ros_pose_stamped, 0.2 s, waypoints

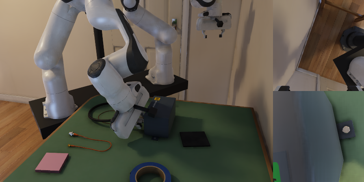R 596 -182 33, 5 50 -86, 42 -80 -43, 20. L 301 536 206, 14 -8 -99, -49 -87 0, 80. Camera 1194 -554 495, -77 47 -43, 53 84 -4
right_pose: {position: {x: 0.5963, y: -0.1820, z: 0.0332}, orientation: {x: -0.944, y: -0.202, z: -0.082, w: 0.248}}
right_gripper: {position: 0.0203}
left_pose: {position: {x: 0.3006, y: 0.5364, z: 0.2055}, orientation: {x: 0.964, y: -0.253, z: 0.077, w: 0.021}}
left_gripper: {position: 0.0800}

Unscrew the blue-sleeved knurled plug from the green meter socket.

right_pose: {position: {x: 0.5983, y: -0.1843, z: 0.0374}, orientation: {x: -0.948, y: -0.204, z: -0.095, w: 0.226}}
right_gripper: {position: 0.0000}
